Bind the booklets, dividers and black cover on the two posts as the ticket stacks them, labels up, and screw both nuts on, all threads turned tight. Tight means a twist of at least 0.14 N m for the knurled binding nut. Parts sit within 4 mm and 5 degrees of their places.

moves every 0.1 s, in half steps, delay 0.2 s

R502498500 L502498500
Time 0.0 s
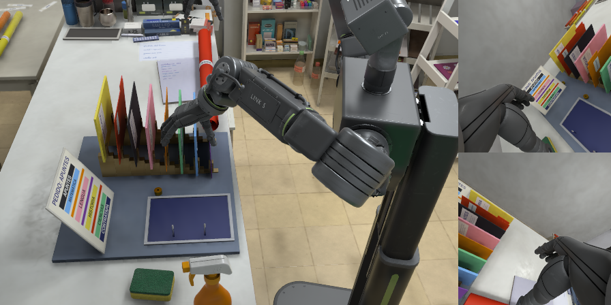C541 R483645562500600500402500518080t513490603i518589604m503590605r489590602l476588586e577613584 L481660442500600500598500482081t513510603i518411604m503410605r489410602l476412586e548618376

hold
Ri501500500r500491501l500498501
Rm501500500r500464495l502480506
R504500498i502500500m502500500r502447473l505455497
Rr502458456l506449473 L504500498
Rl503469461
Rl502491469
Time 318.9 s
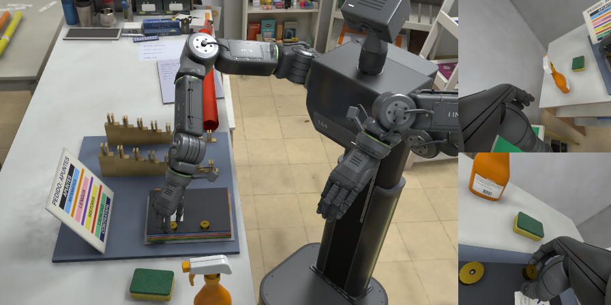C541 R467729442500600502461502408027t512519605i520560606m505559605r491534555l482533550e481661534 L556668408500600500575500566081t513510603i518411604m503410605r489410602l476412586e650626419

R500496502496462500500
hold
hold
Rt500504500i500496500m500497500
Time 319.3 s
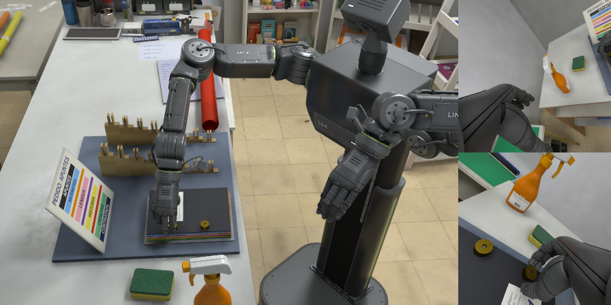C541 R467729442500600500489500401027t512519605i520559606m505559605r491534555l482533550e479666537 L556668407500600500575500566081t513510603i518411604m503410605r489410602l476412586e650626419

Rt500506500i500494500m500495500
Rt500506500i500494500m500495500
Rt500506499i500499499m500495500
Rt500506500m500500499
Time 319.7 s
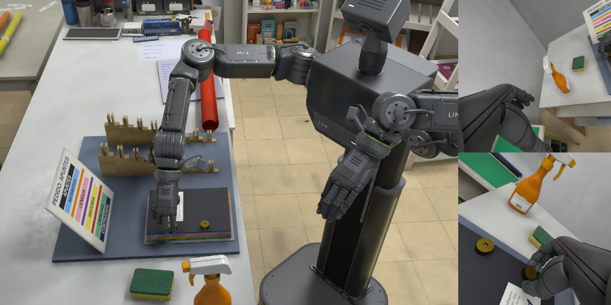C541 R467729442500600500490500401018t512524605i520556606m505555605r491534555l482533550e479666537 L556668407500600500575500566081t513510603i518411604m503410605r489410602l476412586e650626419

Rt501506498i500494498m500497498
Rt502516494i499488497m499492496r500500498l500500498
Rt503520492i498485496m499489496l501500498
R502498502500502500500r500500497
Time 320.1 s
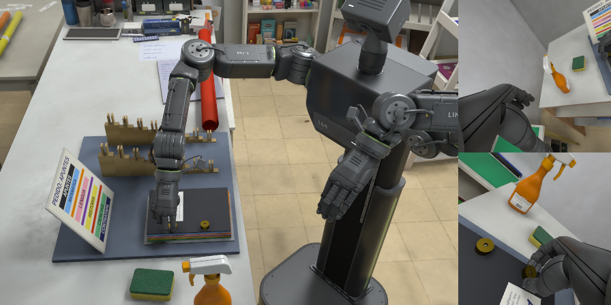C541 R467729442500600500490500401014t512528604i521555605m505554605r491534554l482533549e479666537 L556668407500600500575500566081t513510603i518411604m503410605r489410602l476412586e650626419

R502498502500514500500l501501498
R502498502500528500500r500500498e507472491
R504498502500538500500r500500498l500500498
R504498502500542500500
R502498502500544502500r500500498l500500498
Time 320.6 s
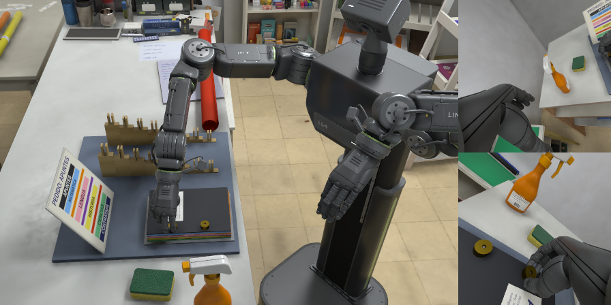C541 R467729442500600500481500402013t511528604i520554605m505553605r492534552l482534546e480663536 L556668407500600500575500566081t513510603i518411604m503410605r489410602l476412586e650626419

R502498502500546502500t507522491i497486496m500490496r500500498
R502498502500546500500t508520492i497488496m500491496r500501498l500501498
R502498502498544500500t509521492m500490496r500501498
R500498502498532500500
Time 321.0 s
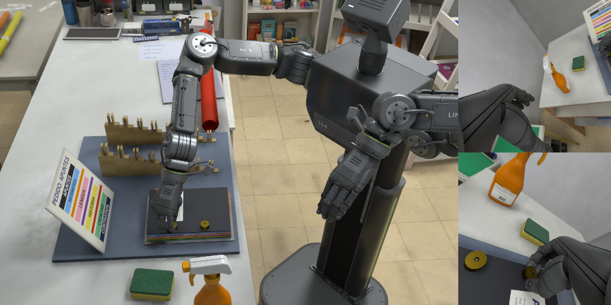C541 R467729442500600500458500409013t509528604i521553606m505554605r492534549l482534544e482658534 L556668407500600500575500566081t513510603i518411604m503410605r489410602l476412586e650626419

Rt509523490i498487495m500488495r500501499l500501499
Rt509526488i497486495m500486494
R500498502500504500500t509528487i497485494r500501499
Rt509527487m500486493
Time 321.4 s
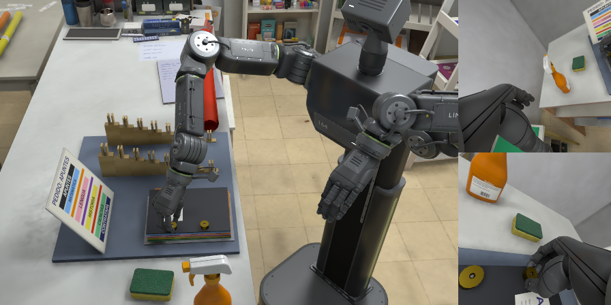C541 R467729442500600500444500417012t510528604i521552605m505554605r492535548l482535543e482658532 L556668407500600500575500566081t513510603i518411604m503410605r489410602l476412586e650626419

hold
hold
R500500504500514500500
R500500506500528500500
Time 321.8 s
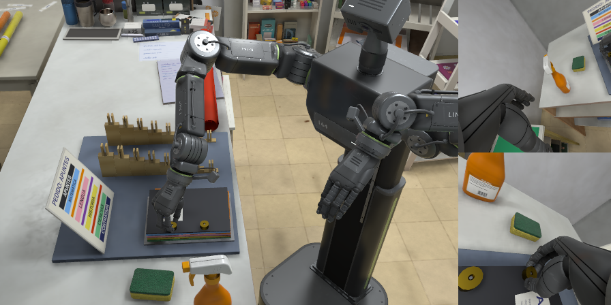C541 R467729442500600500443500418012t511528604i521552605m506554605r492536547l482535543e482657532 L556668407500600500575500566081t513510603i518411604m503410605r489410602l476412586e650626419

R500500506500538500500
R500500504500540500500
R500500504500530500500t511527487m498484493
hold
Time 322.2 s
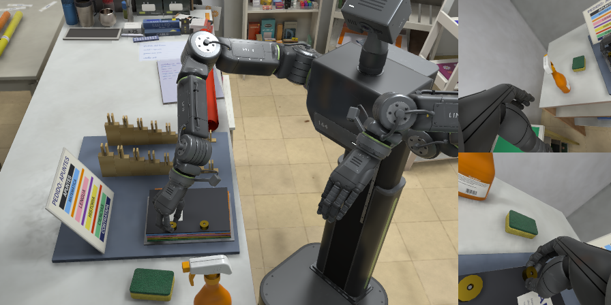C541 R467729442500600500430500428012t509528604i521552605m506555605r492536547l482535543e483657530 L556668407500600500575500566081t513510603i518411604m503410605r489410602l476412586e650626419

R498500506t514527487
hold
hold
Rt511521491i497489496m500489495
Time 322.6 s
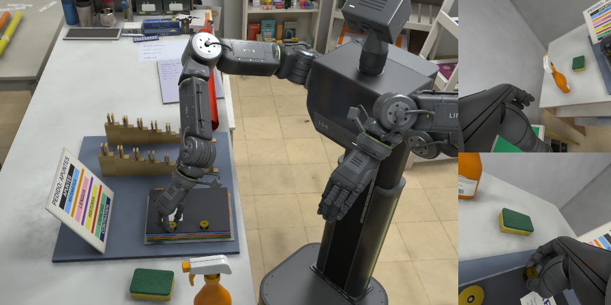C541 R467729442500600500425500433011t509528604i522551605m504554605r492536547l482535543e483657529 L556668407500600500575500566081t513510603i518411604m503410605r489410602l476412586e650626419

Rt504507498i499496499m500496499
Rt500499500i500501500m500501500
Rt500499500
R498500506500502500500t500499500i499502500m500502500
Rt500498500i499502500m500503500
Rt501493500i499504499m500506500r500499501l500500501
Rt503493500i499505499m501504500r500498503
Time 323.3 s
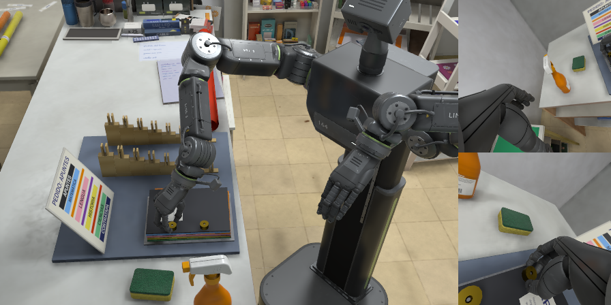C541 R467729442500600500425500434016t508526604i522555606m504556605r492536547l482535543e483657529 L556668407500600500575500566081t513510603i518411604m503410605r489410602l476412586e650626419

Rt503495500i499504500m501501500r500499505l501498504
Ri499501500l501498505
R502496502t502497500i499503500m500502500r500500502
R502490502m500503500r500500502
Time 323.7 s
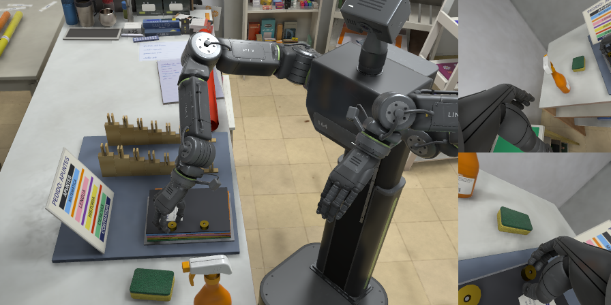C541 R466729442500600500425500434027t511519604i521560605m505560605r492534551l482534545e483657529 L556668407500600500575500566081t513510603i518411604m503410605r489410602l476412586e650626419

R504480502l500500501
R508464505r500500502l500500501
R515446507r500500502l500500501
R531430511l500500501
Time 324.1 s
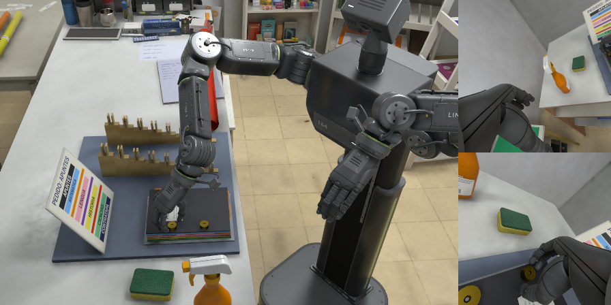C541 R467727442500600500425500434032t512517604i520562605m505562605r492534553l482533548e483656530 L556668407500600500575500566081t513510603i518411604m503410605r489410602l476412586e650626419

R551418516e512450519
R574414524r500500501
R594412532
R608412535
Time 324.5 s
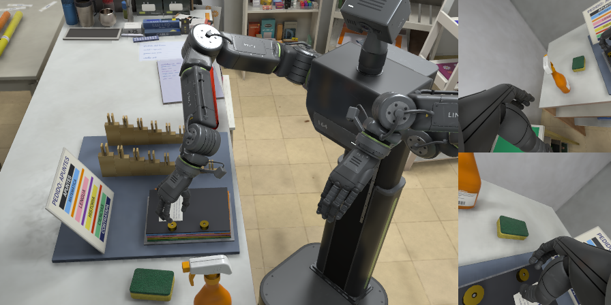C541 R472717444500600499425499434033t513517604i520562605m505562605r492534555l482533550e485649533 L556668407500600500575500566081t513510603i518411604m503410605r489410602l476412586e650626419

R611414537e526438520
R606420535
R594430532
R572444524
